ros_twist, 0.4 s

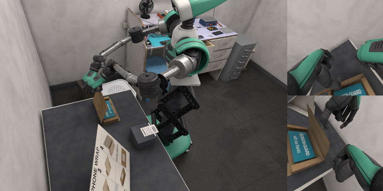R 581 97 78, 4 19 -98, 45 87 19, 0, tips 21 44 80, 17 48 125, 6 43 75, -10 41 66, -22 38 59. L 549 191 159, 16 4 -99, -88 -45 -15, 39, tips 15 -9 115, 15 -84 117, 6 -43 74, -10 -40 66, -22 -39 59. Base. Camera 336 1066 995, -8 -72 -69, -100 3 9

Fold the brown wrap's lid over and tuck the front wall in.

right_twist: {linear: {x: 0.026, y: 0.062, z: -0.023}, angular: {x: 0.22, y: -0.08, z: 0.15}}
right_gripper: {position: 0.000}
right_thumb: {thumb_x: 0.000, thumb_y: 0.000, thumb_z: 0.000}
right_index: {index_x: 0.000, index_y: 0.000, index_z: 0.000}
right_middle: {middle_x: 0.000, middle_y: 0.000, middle_z: 0.000}
right_ring: {ring_x: 0.000, ring_y: 0.000, ring_z: 0.000}
right_little: {little_x: 0.000, little_y: 0.000, little_z: 0.000}
left_twist: {linear: {x: 0.002, y: -0.002, z: -0.002}, angular: {x: 0.00, y: 0.01, z: 0.00}}
left_gripper: {position: 0.039}
left_thumb: {thumb_x: 0.000, thumb_y: 0.000, thumb_z: 0.000}
left_index: {index_x: 0.000, index_y: 0.000, index_z: 0.000}
left_middle: {middle_x: 0.000, middle_y: 0.000, middle_z: 0.000}
left_ring: {ring_x: 0.000, ring_y: 0.000, ring_z: 0.000}
left_little: {little_x: 0.000, little_y: 0.000, little_z: 0.000}
cmd_vel: {linear: {x: 0.000, y: 0.000}, angular: {z: 0.000}}
